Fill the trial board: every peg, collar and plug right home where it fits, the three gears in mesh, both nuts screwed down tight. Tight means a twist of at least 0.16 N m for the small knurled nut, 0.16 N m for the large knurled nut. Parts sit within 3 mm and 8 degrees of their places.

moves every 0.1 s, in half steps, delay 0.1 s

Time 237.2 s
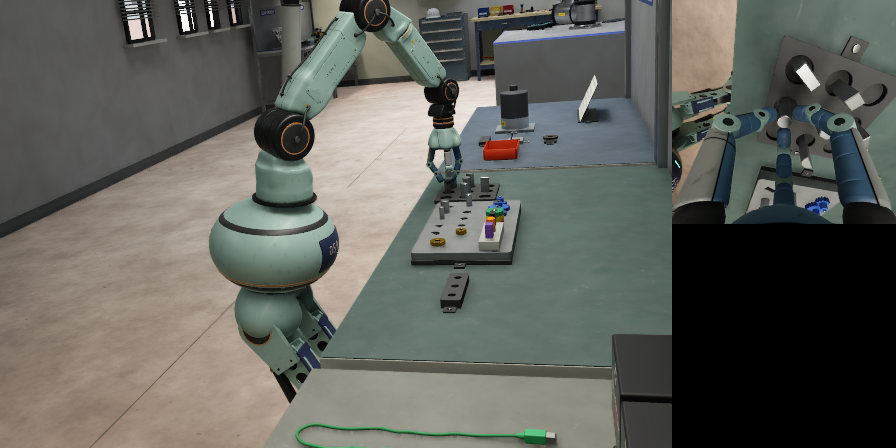C517 R570635781500600500588500452020t500483647i516509647m484509647e521511744

R500502500t500506500i495498500m505497500
Rt500503499i497498499m503498499
Rt500507496i492495495m509495495
Rt500511493i486491491m514492491
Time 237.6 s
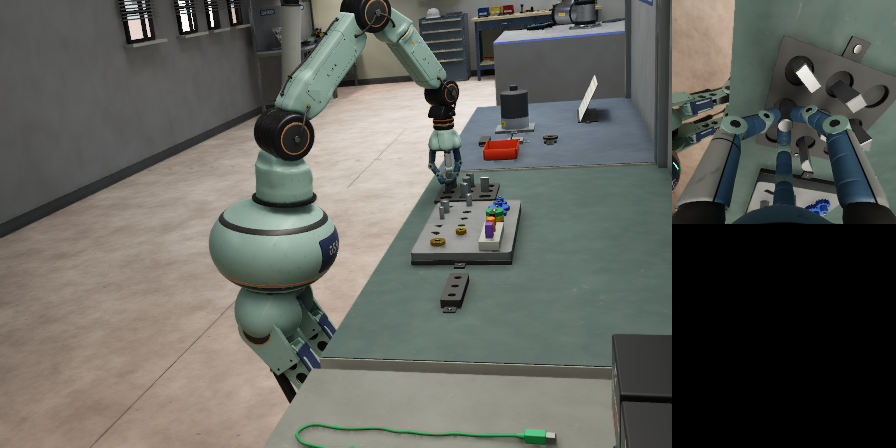C517 R570635781500600500588500452014t500487648i514508647m486508647e521511744

Rt500512493i485491490m516491490
Ri485491491m515492491
R500498500
R500496500
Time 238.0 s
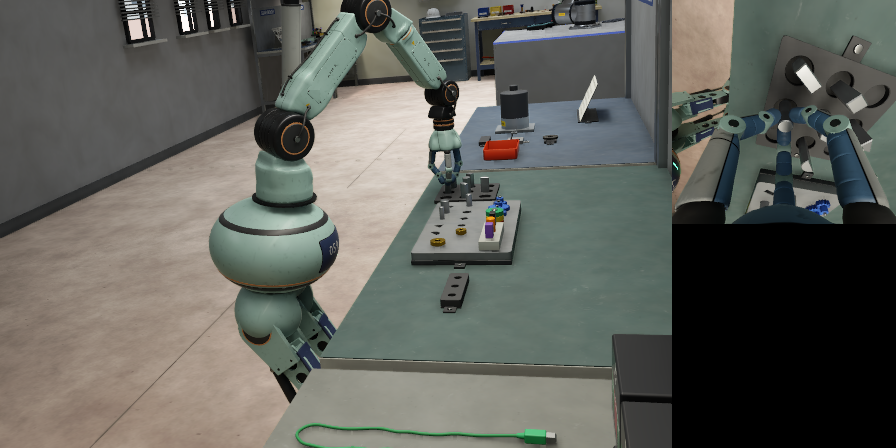C517 R570635781500600500588500452012t500488646i513508646m487507646e521511744

R500488500
R500478497
R499468486
R499460468
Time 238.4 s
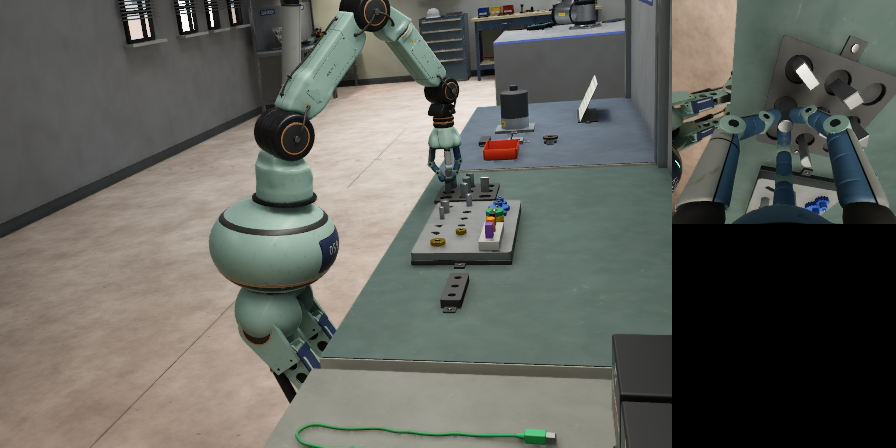C517 R570631780500600500588500452012t500488646i513508646m487507646e519509742

R497462447
R496474425
R495482408
R495484398
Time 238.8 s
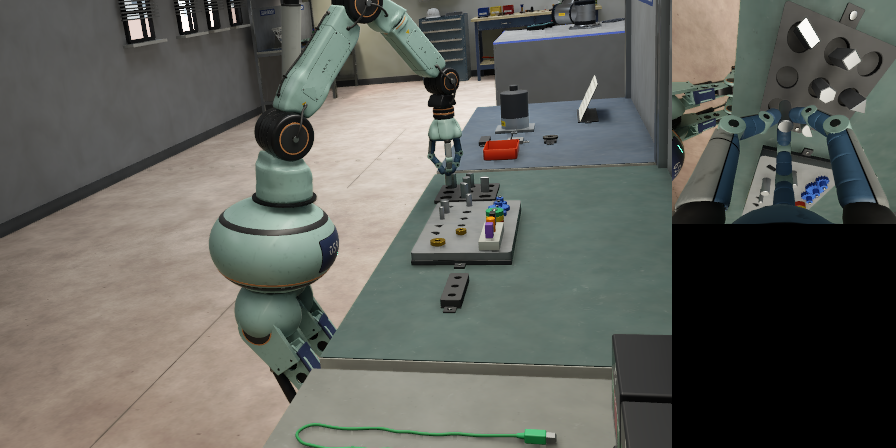C517 R569625767500600500588500452012t500488646i513508646m487507646e514502733

R495486398
R494486396
R494486396500500500500
R495486398
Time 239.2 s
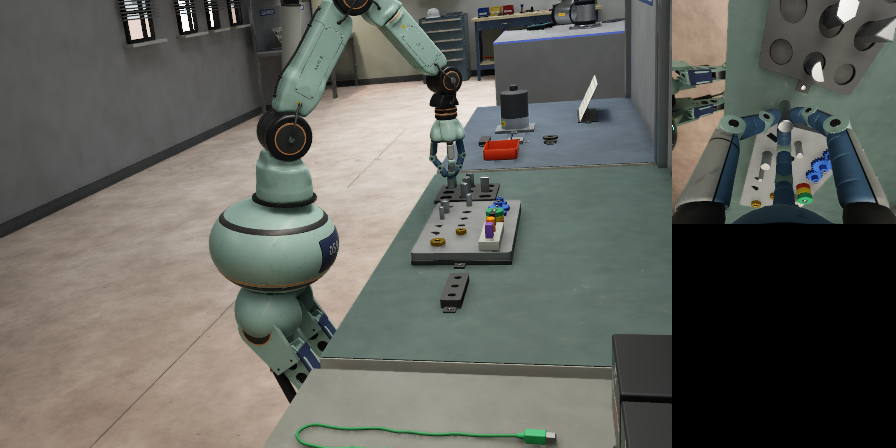C517 R568622745500600500588500452012t500488646i513508646m487507646e509498722

R495488395
R495488395
R495486398
R493488399
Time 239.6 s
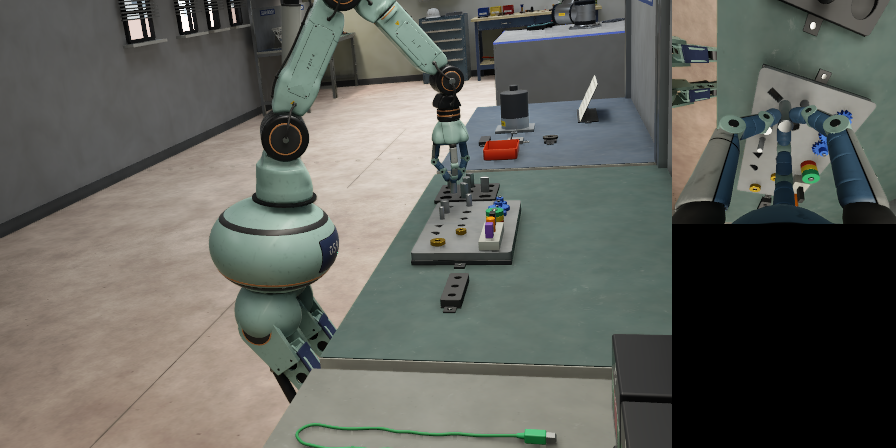C517 R566619719500600501588500452012t500488646i513508646m487507646e505495714

R495488398
R497486397
R497490404
R496498410
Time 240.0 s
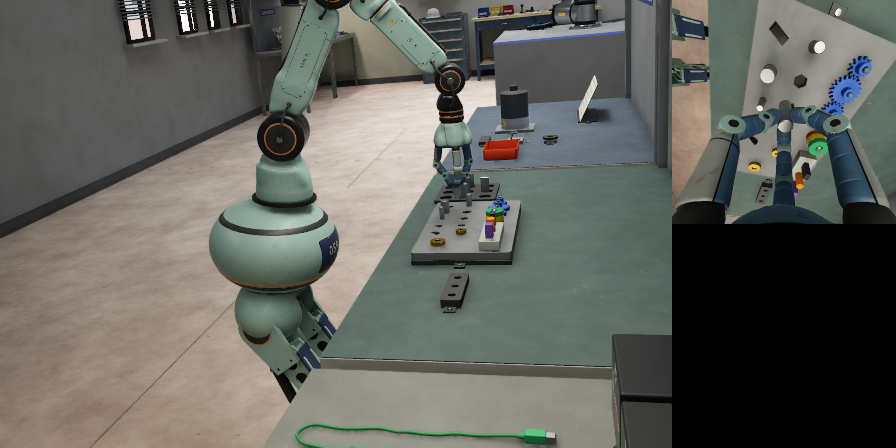C517 R565616697500600500588500452012t500488646i513508646m487507646e502494707

R497512427
R498530451
R499540473
R500540490
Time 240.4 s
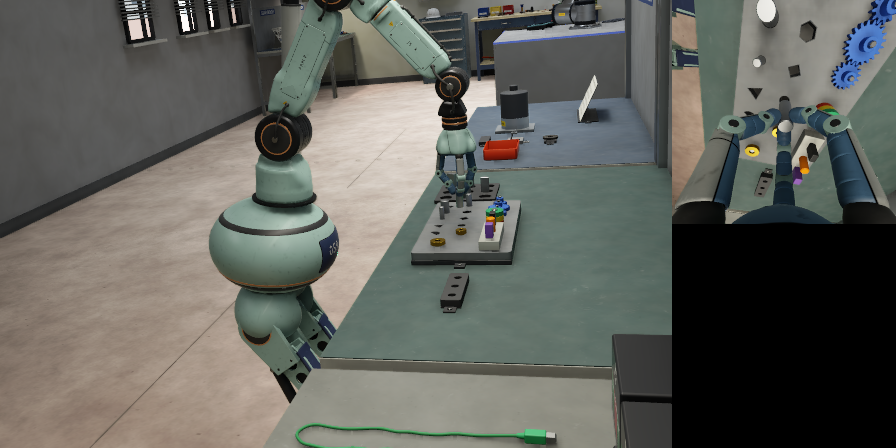C517 R564620685500600500588500452012t500488646i513508646m487507646e506497702

R500532497
R500518500
R500506500
hold
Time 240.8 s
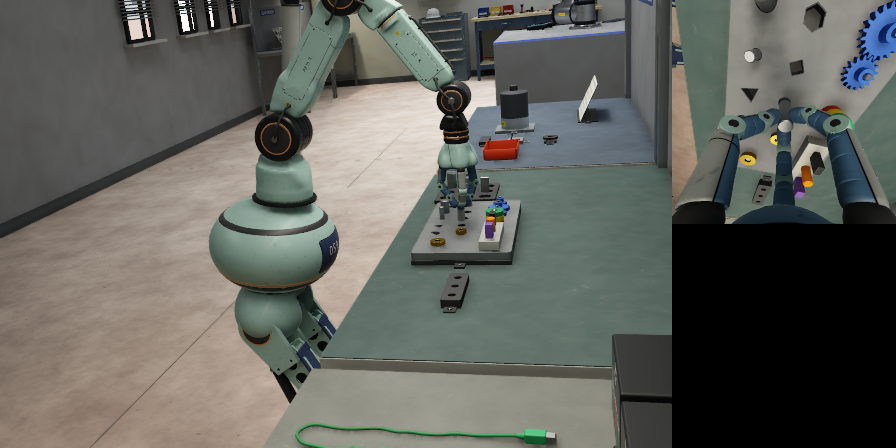C517 R565626684500600500588500452012t500488646i513508646m487507646e509499702

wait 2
R500502500
R499506498
R499508498
R499508498
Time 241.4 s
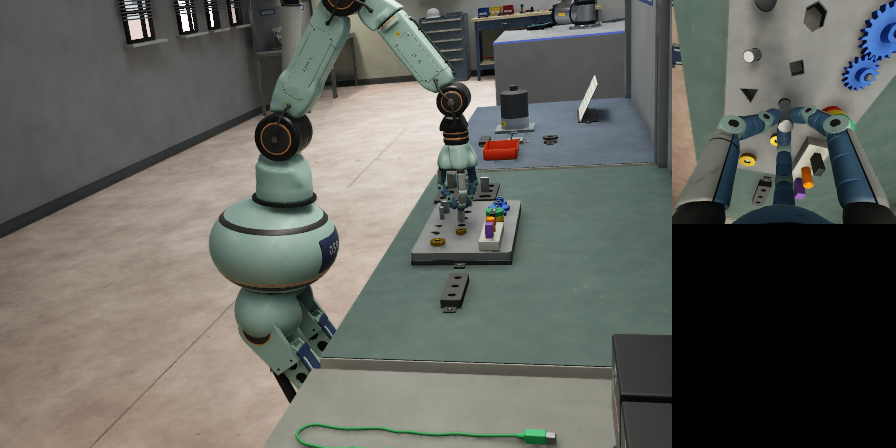C517 R564627684500600500588500452012t500488646i513508646m487507646e510499701

R500508497
R500510497
R500510500
R498510501
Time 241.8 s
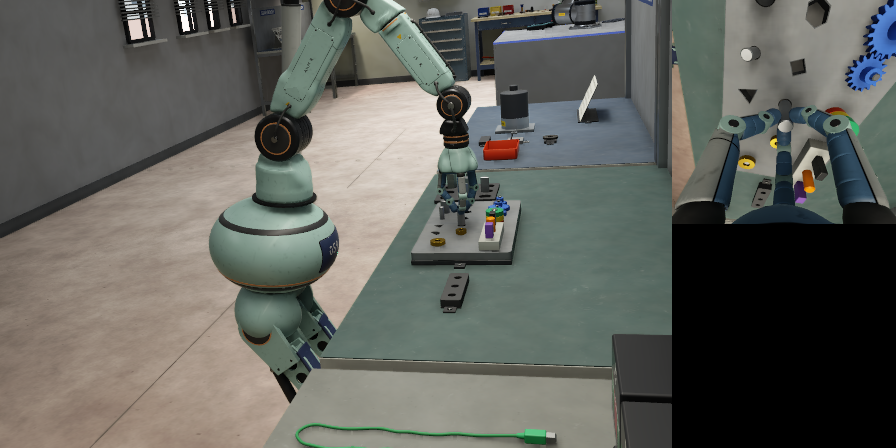C517 R564629684500600500588500452012t500488646i513508646m487507646e511500701

R498512501
R500512500
R501512502
R501510502
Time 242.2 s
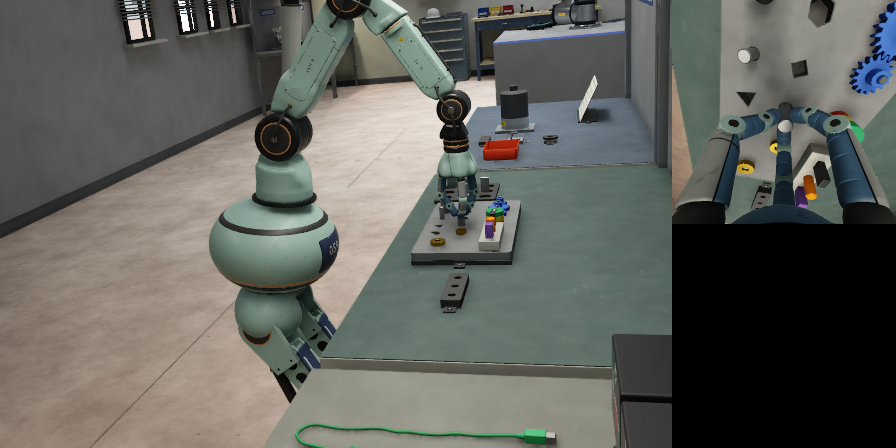C517 R564632684500600500588500452012t500488646i513508646m487507646e513501700

R498510501
R500510500
R500508500
hold
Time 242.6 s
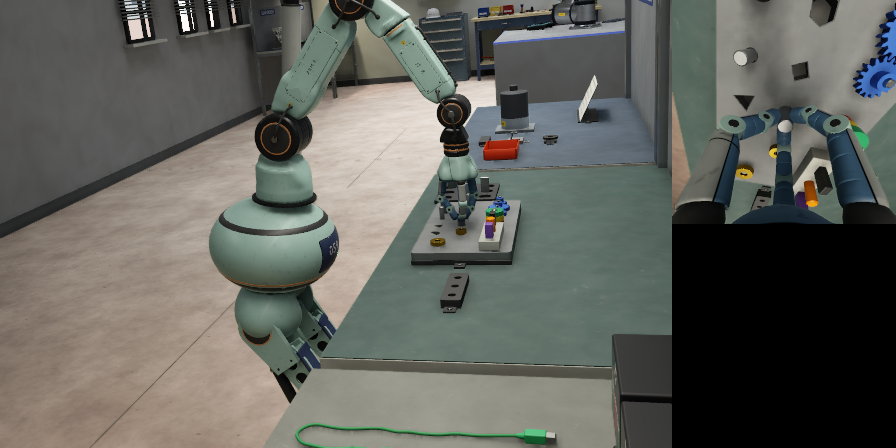C517 R564633684500600500588500452012t500488646i513507646m487507646e514502700

hold
R500504500t500508496i488494494m513494493
R500502500t500503499i495498498m505498498
Rt500499500i501500500m499500500
Rt500497500i502501500m498501500
Rt500495500i504502500m496502500
Rt500492500i506504500m494504500
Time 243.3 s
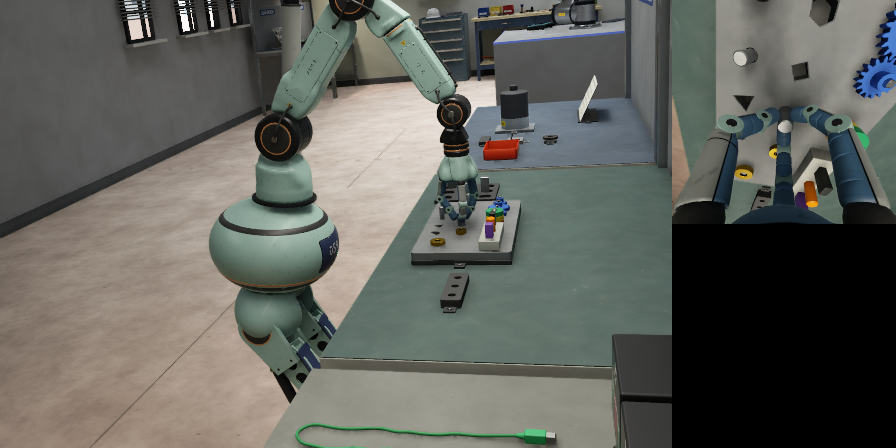C517 R564634684500600500588500452018t500484646i516509646m485508646e514502700

Ri505503500m495503500
Ri502501500m498501500
Rt500499500
R500498500
R500490500
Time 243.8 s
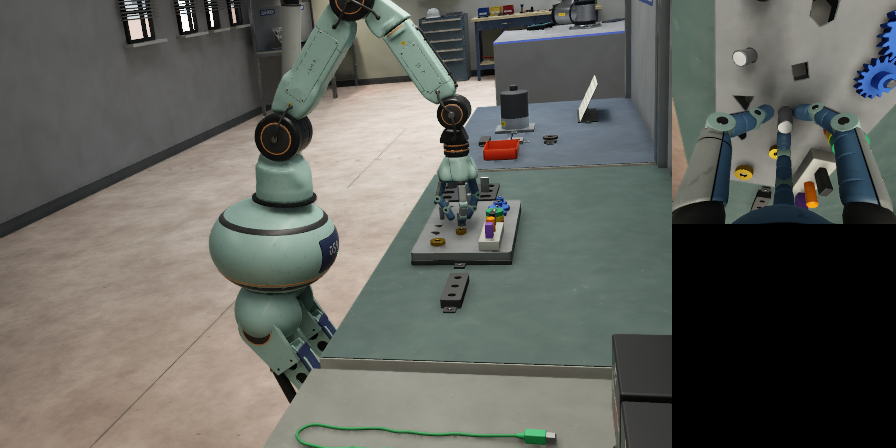C517 R564634684500600500588500452028t500478647i520511646m481511646e514502700

R500476500
R501464504500502500500
R503458513500508500500
R505460526500514500500
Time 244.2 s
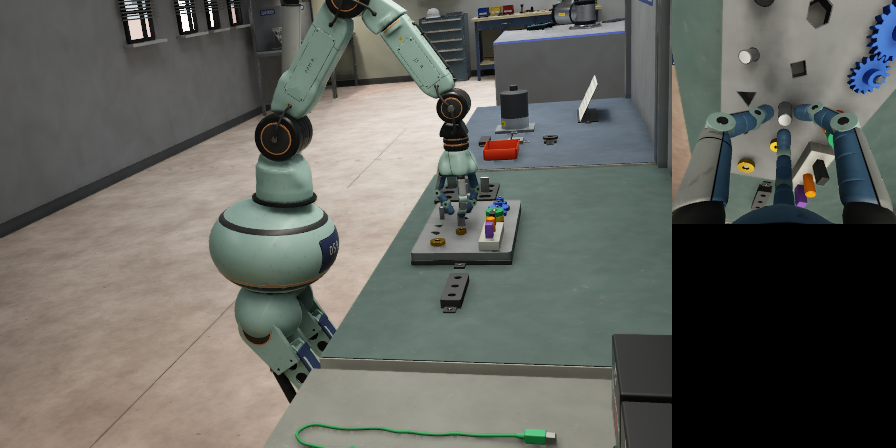C517 R564628685500600500587500450028t500478647i519511646m481511646e509499702

R508472544500524500500
R513488556500532500500
R514498565500536500500
R514502567501536502500
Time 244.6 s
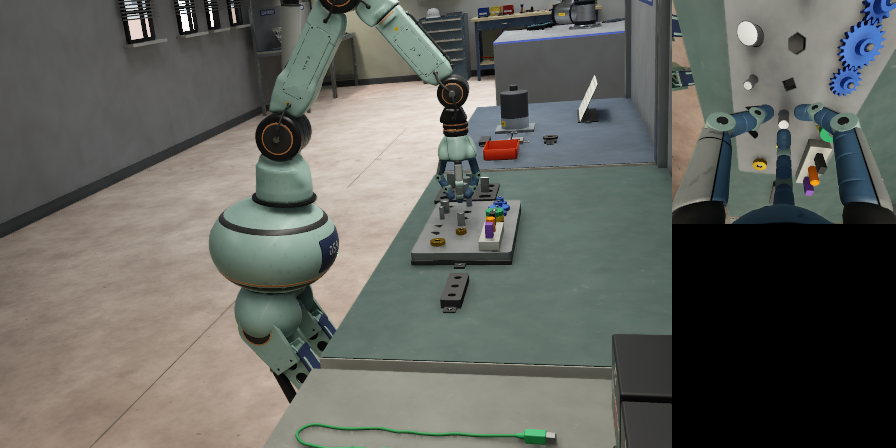C517 R567623695500600499575499434028t500478647i519511646m481511646e508497707

R513502570501538502500
R513502570500538500500
R515502569500538500500
R515502569502538499500
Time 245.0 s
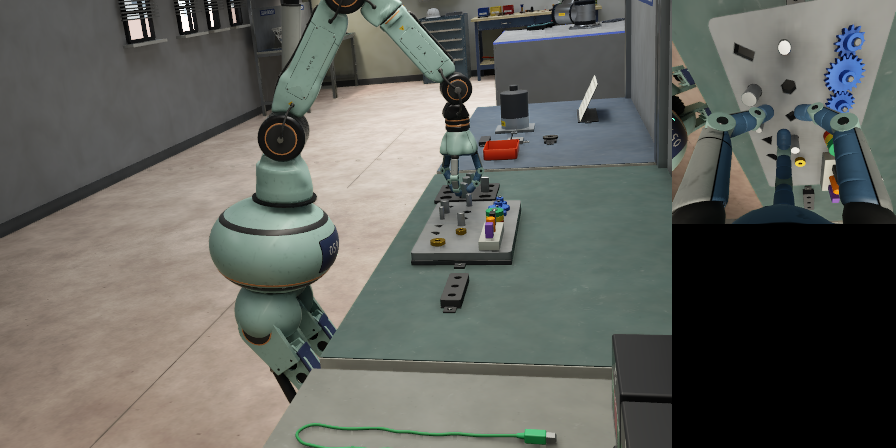C517 R570623712499600499551500414028t500478647i519511646m481511646e510498712

R514502567502538499500
R515502569500540500500
R515502569500538500500
R513502570500538500500
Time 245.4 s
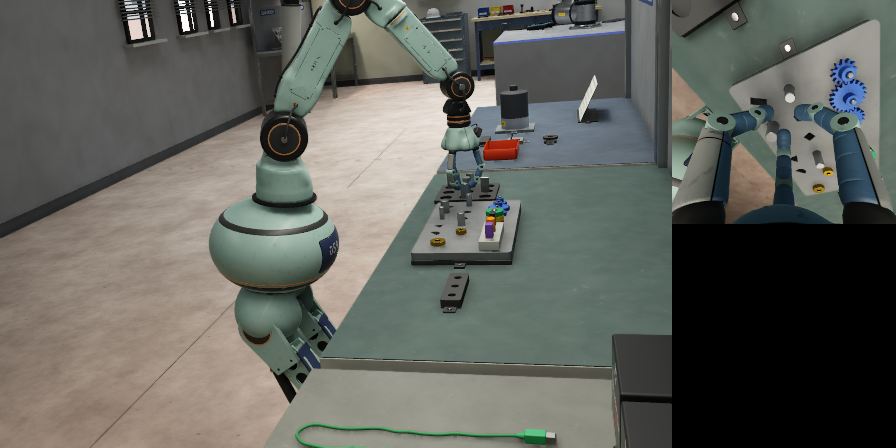C517 R573624726500600500527500404028t500478647i519511646m481511646e513500718

R512502569500538500500
R513502570500538500500
R515502569502538499500
R515502569502538499500
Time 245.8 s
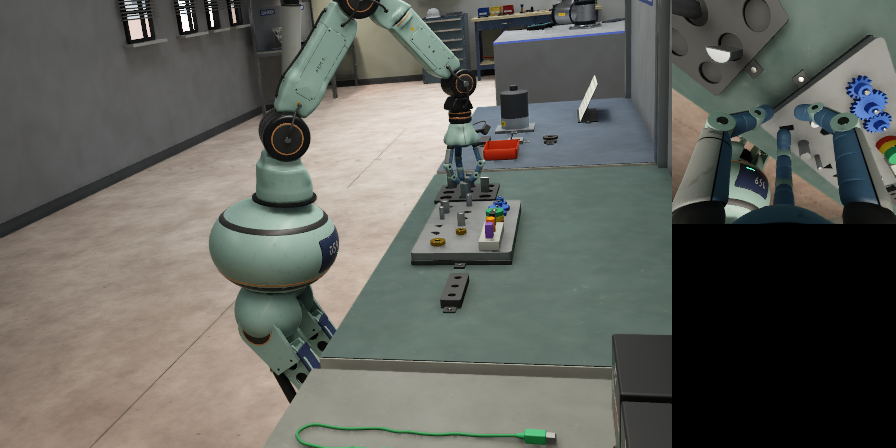C517 R576624741499600499499499400028t500478647i519511646m481511646e516502724

R515502569500540500500
R514502567500538500500
R513502570500538500500
R513504570500538500500
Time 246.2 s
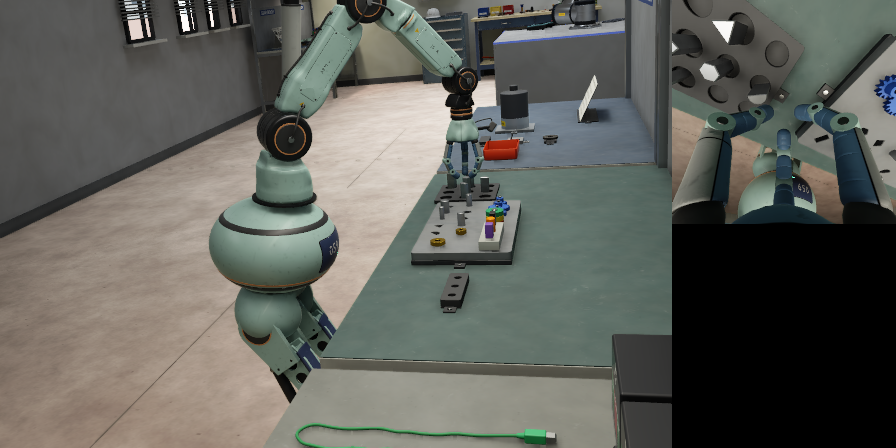C517 R580624758499600500466499406028t500478647i519511646m481511646e519506731

R515502569500538497500
R514504565500536497500
R511506557500532500500
R511510547500526500500
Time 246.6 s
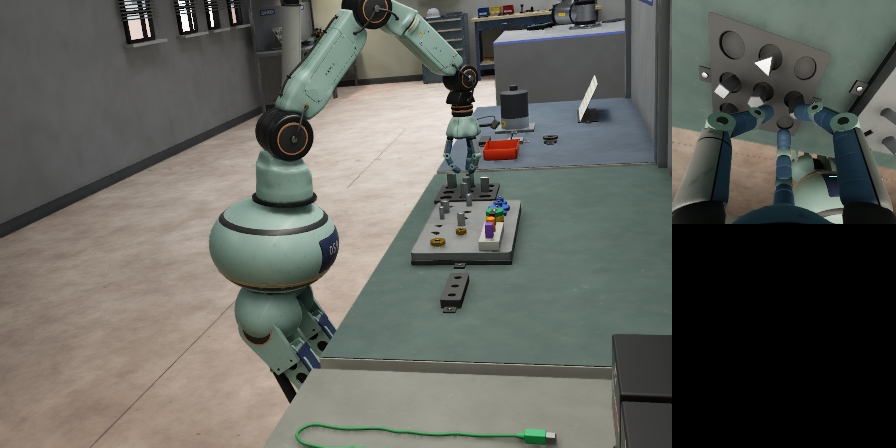C517 R582625771500600499444500417028t500478647i519511646m481511646e522511739

R507514530502518499500
R504512515
R499508506500502500500
R500504503
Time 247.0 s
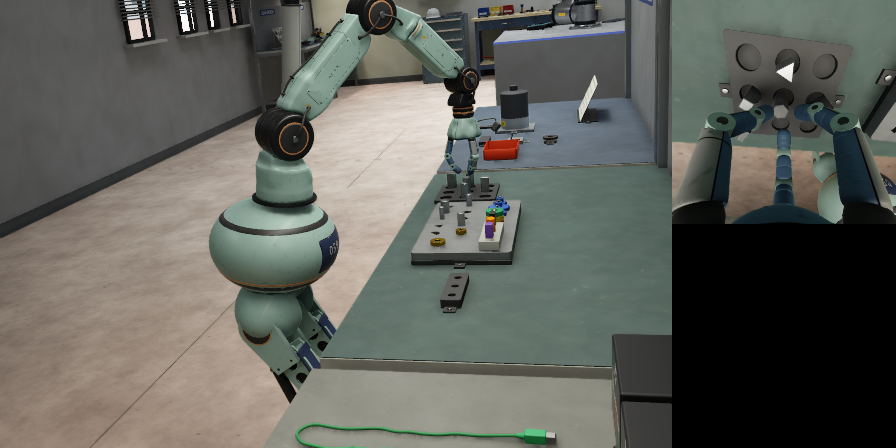C517 R584628777500600500436500424028t500478647i519511646m481511646e524513741

hold
hold
hold
R500504500500488500500
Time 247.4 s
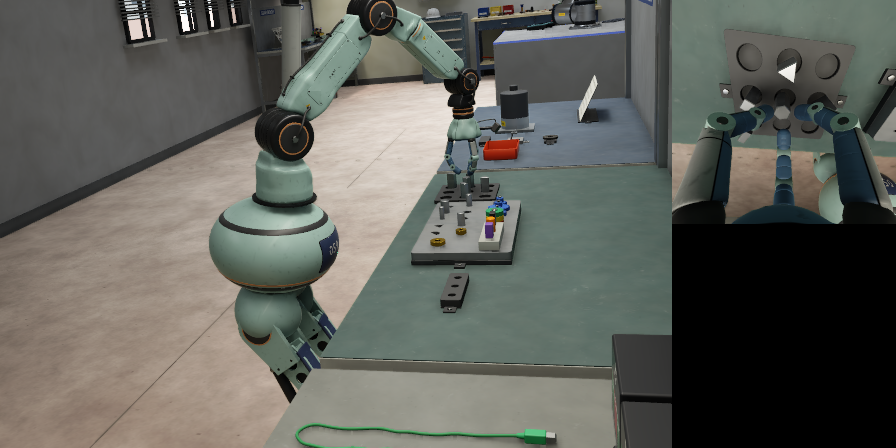C517 R584628777500600500436500424028t500478647i519511646m481511646e524513741

R498510501500476500500
R497518502501472502500
R496526501501474502500t500505500i496498500m504498500
R497526500500484500500
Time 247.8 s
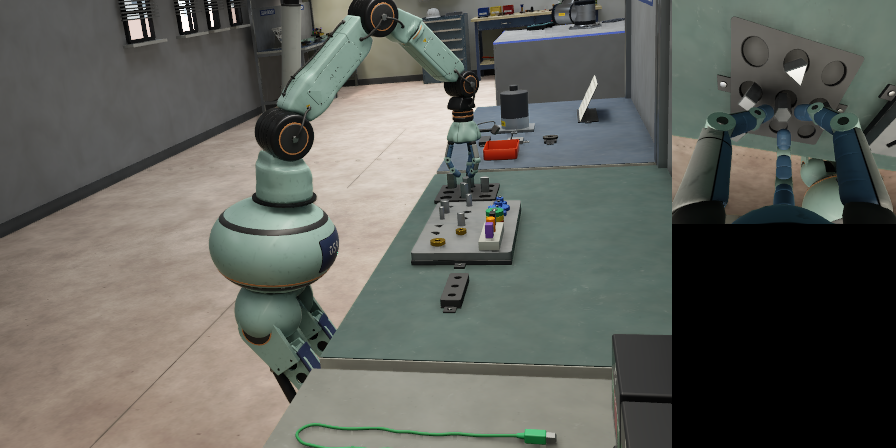C517 R583633777499600500452499412024t500480647i518510646m483510646e526515742

R500520500t500505500i496498500
R500514500t500505500i496498500m504498500
R500508500t500505500i496498500m504498500
Rt500501499i499499499m501500499
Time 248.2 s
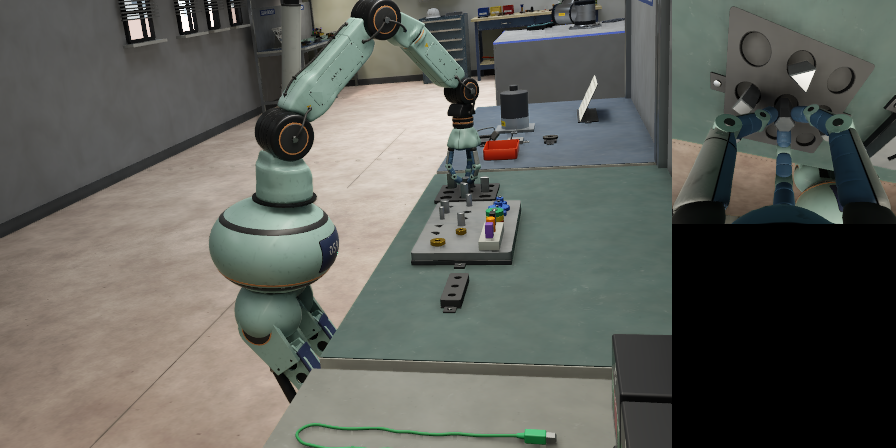C517 R583635777500600500453500412018t500484647i515509647m485509647e527516743

Rt500505497i493496496m506496496
Rt500510495i488493493m512493493
Rt500512494i485491492m514491492
Ri486492492
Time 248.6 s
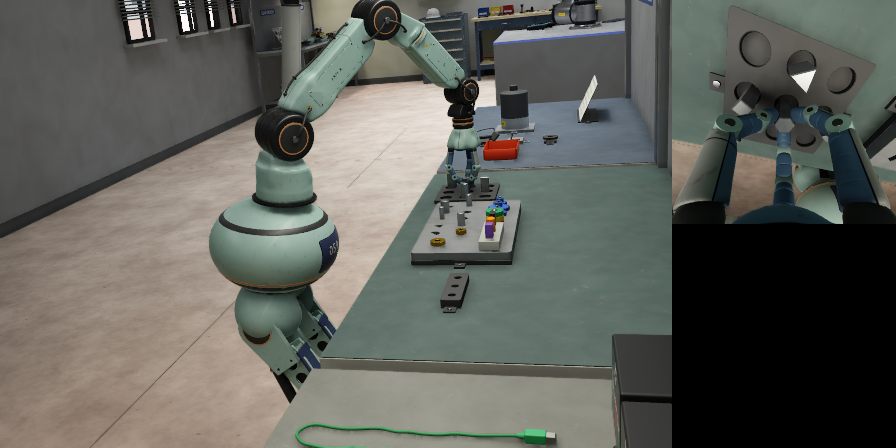C517 R583635777500600500453499412016t500485646i514508646m486508646e527516743

R500498500
R500492500m514492493
R500478500
R499464498500498500500
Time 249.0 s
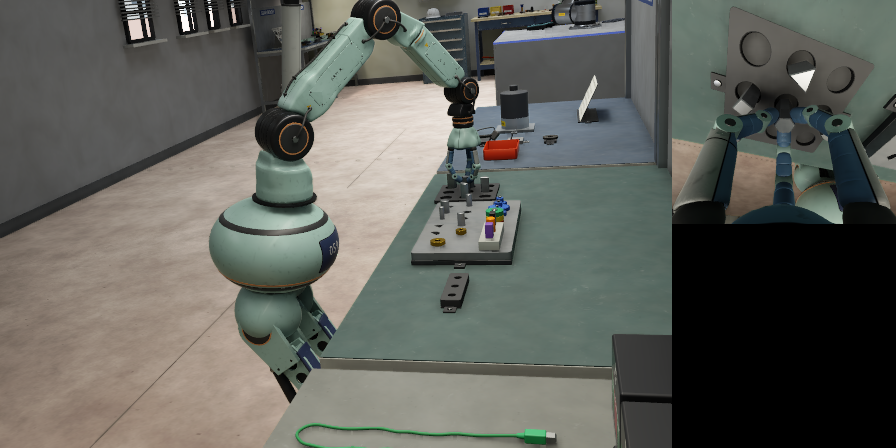C517 R583633777500600500453500412015t500485646i514508646m486508646e526515742

R498450494
R497444487500494500500
R494450466500486500500
R492464443500478500500
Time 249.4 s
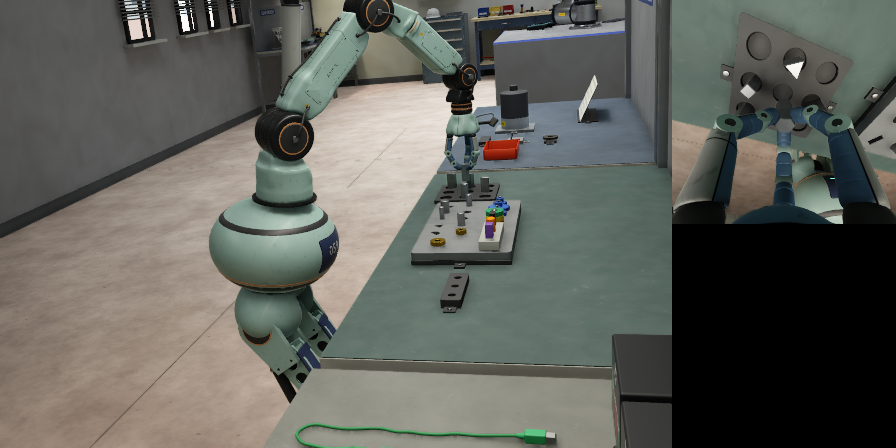C517 R582622774500600500458500409015t500485646i514508646m486508646e521509738

R489480423500470500500
R486490410501466502500
R486494403501464502500
R486494403500462500500
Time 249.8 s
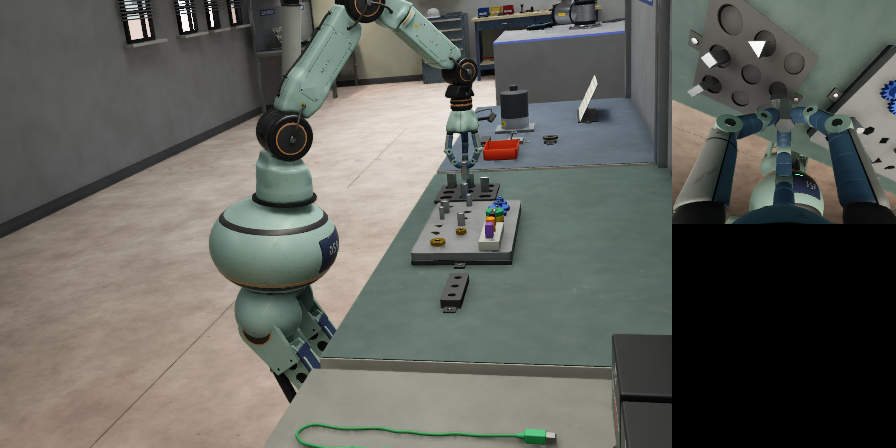C517 R580619755500600501481501402015t500485646i514508646m486508646e516503729

R483494402500462500500
R484494404498462501500
R485494401498460501500
R487496404500462500500
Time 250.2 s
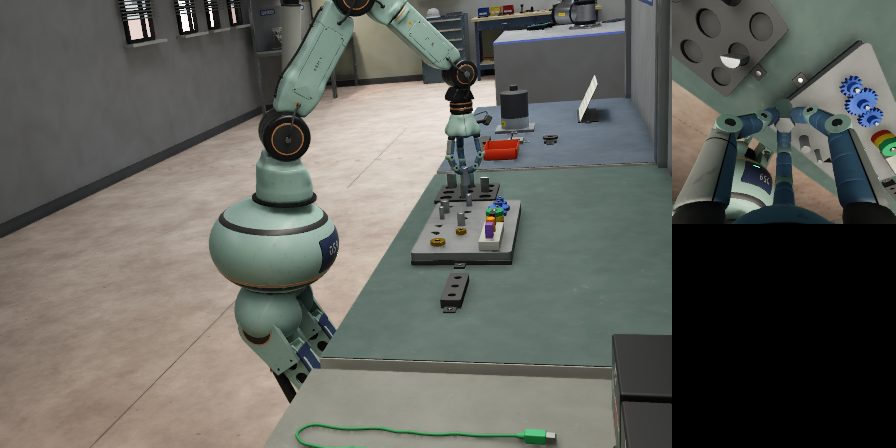C517 R576618731500600500514500401015t500485646i514508646m486508646e511499719

R487498407500464500500
R486502413498466501500
R488514429497472500500
R492528446499478498500
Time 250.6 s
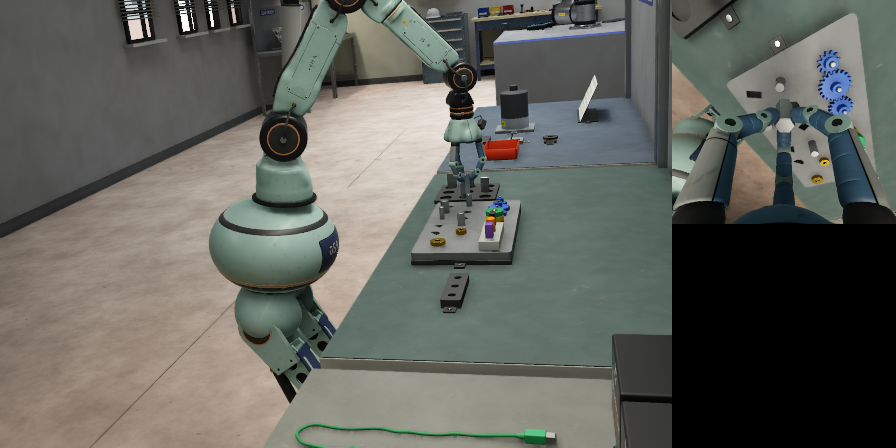C517 R573620713500600500536500407015t500485646i514508646m486508646e509497713

R495534471500486500500
R497534487
R500524497
R500510500
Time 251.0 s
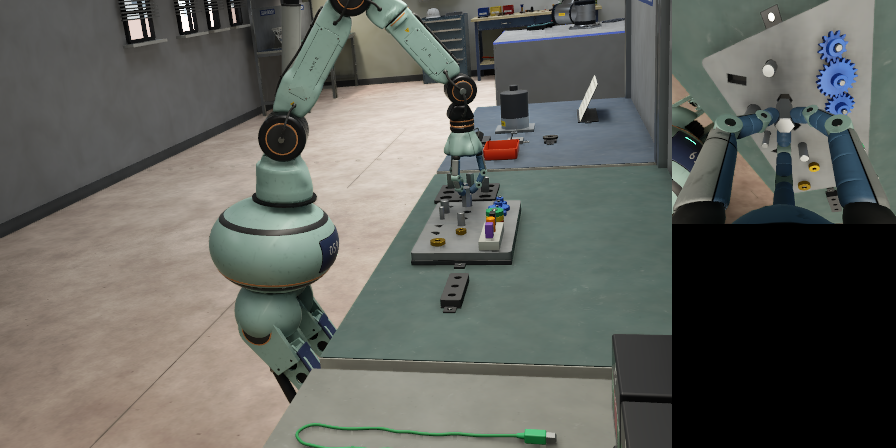C517 R572626710500600500540500408015t500485646i514508646m486508646e513500711

R500502500
hold
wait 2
R500502500500498500500
R500506500500494500500
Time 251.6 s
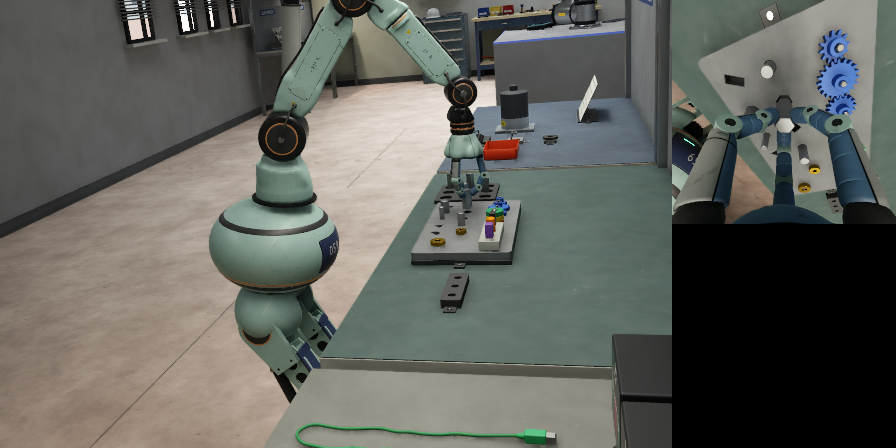C517 R572626710500600500541500409015t500485646i514508646m486508646e513500711

R500510500500492500500
R500512500
R500512500
R500510500
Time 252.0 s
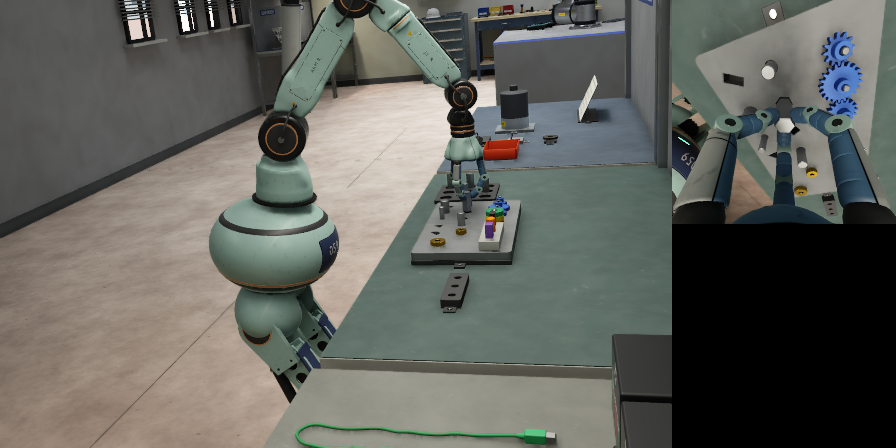C517 R572628710500600500544500410015t500485646i514508646m486508646e515501711

R500510500
R500510500
R500512500
R500512500
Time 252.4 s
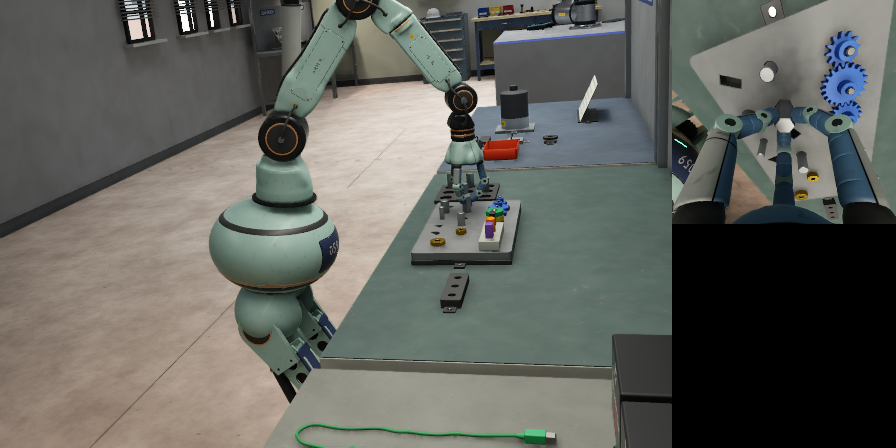C517 R572631710500600500544500410015t500485646i514508646m486508646e516502711

R500512500
R500510500
R500508500
hold
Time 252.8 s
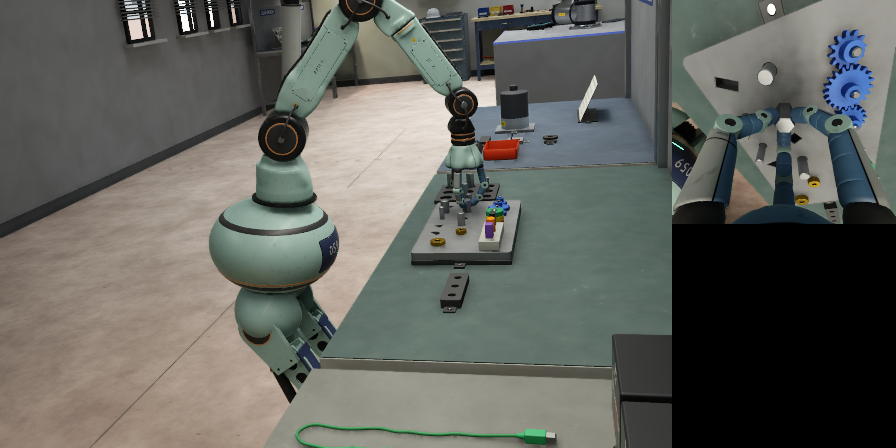C517 R572633710500600500544500410015t500485646i514508646m486508646e517503711

R500504500
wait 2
Rt500507497i492495496m509495495
R500502500t500502499i498499499m502499499
Rt500499500i501501500m499501500
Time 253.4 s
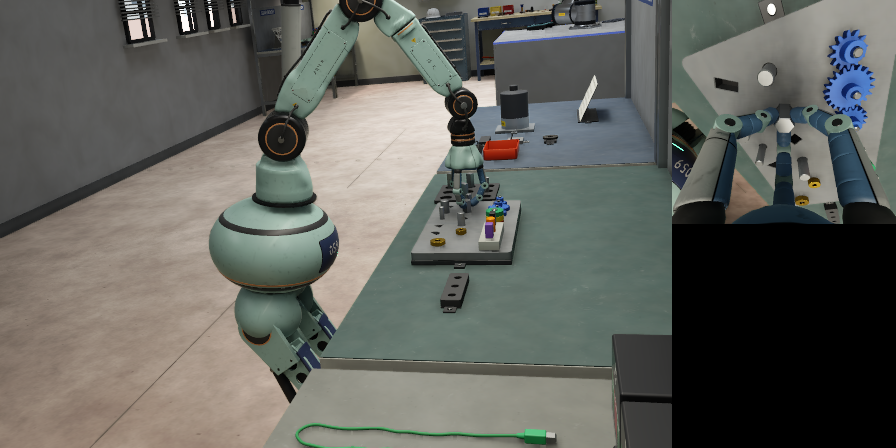C517 R572633711500600500544500410019t500483646i515509646m485509646e517503711

Rt500497500i503502500m497502500
Rt500494500i505503500m495503500
Rt500493500i506503500m495503500
Rt500495500i503502501
R500498500t500498500
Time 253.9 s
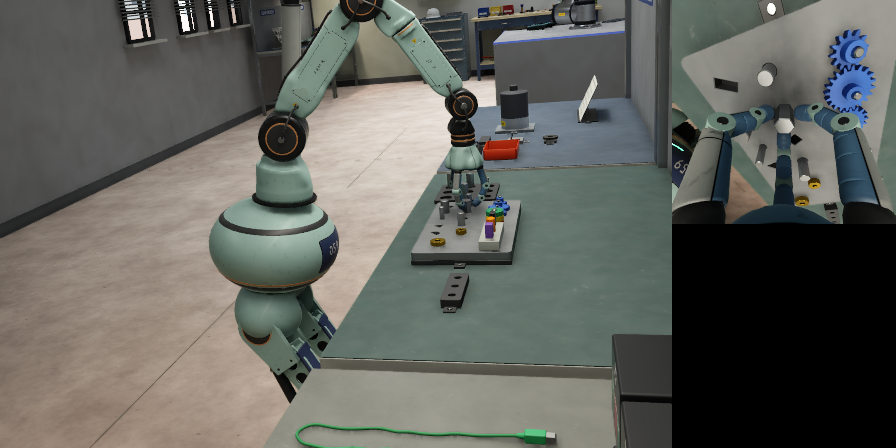C517 R572633711500600500544500410031t500476646i521512646m480511646e518503711

R500496500
R500488500
R501476502m500500501
R502462506
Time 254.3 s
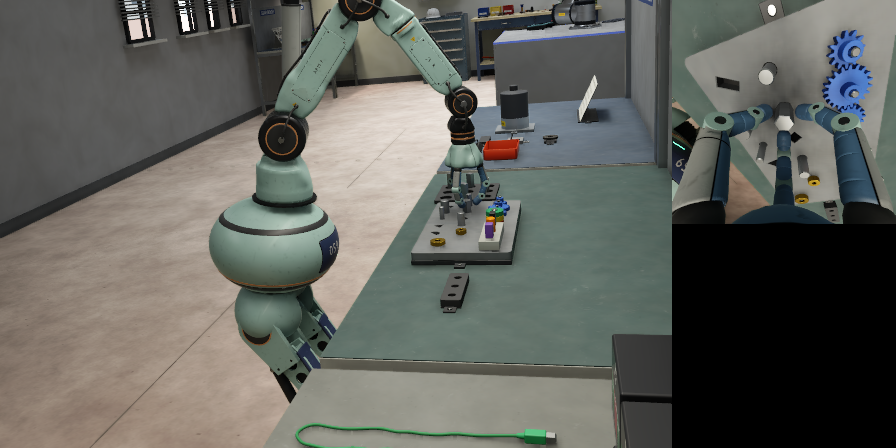C517 R572631711500600500544500410031t500476646i520512647m480512646e516502711

R504454515500498500500
R507458532500496500500
R511472557500492500500
R515488579500490500500
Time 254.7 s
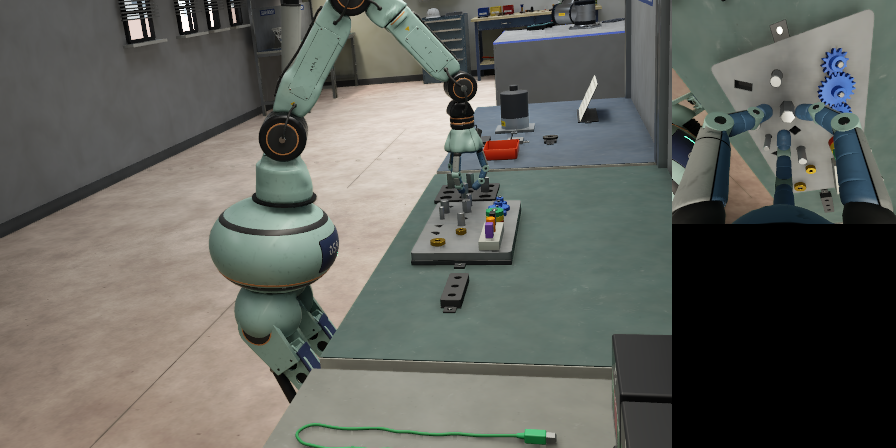C517 R574622718500600500547500412031t500476646i520512647m480512647e512499714

R519498594500490500500
R522504601500490500500
R522506604500488500500
R522506604501488502500
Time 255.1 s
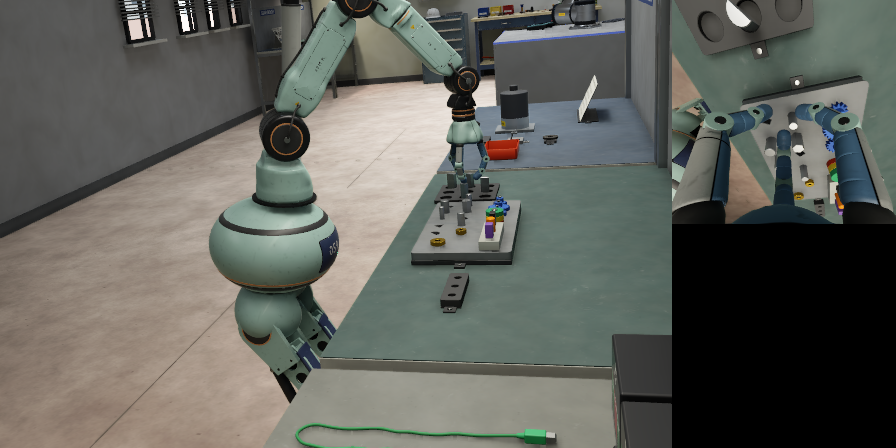C517 R579622739500600499554499416031t500476646i520512647m480512647e516502723

R522506604503488500500
R521506603502488499500
R521506603500488500500
R522506601502488499500
